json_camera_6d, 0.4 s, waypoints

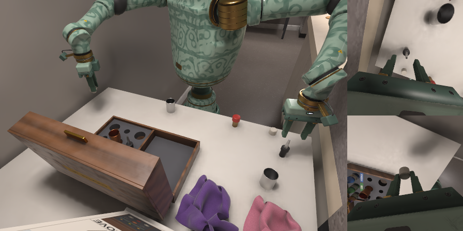R -339 -124 839, 3 76 65, -11 -64 76, 27. L 389 60 633, 4 76 64, -98 -11 19, 46. Base. Camera 584, -5 -77 -64
{"right": {"position": [-0.339, -0.124, 0.839], "rotation": [-0.994, 0.094, -0.060, -0.107, -0.639, 0.761], "gripper": 0.027}, "left": {"position": [0.389, 0.060, 0.633], "rotation": [-0.216, 0.636, -0.741, -0.975, -0.108, 0.192], "gripper": 0.046}, "base": [0.000, 0.000, 0.000]}

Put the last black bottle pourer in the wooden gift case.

{"right": {"position": [-0.339, -0.124, 0.839], "rotation": [-0.994, 0.094, -0.060, -0.107, -0.639, 0.761], "gripper": 0.022}, "left": {"position": [0.388, 0.094, 0.666], "rotation": [-0.222, 0.631, -0.743, -0.974, -0.107, 0.200], "gripper": 0.046}, "base": [0.000, 0.000, 0.000]}
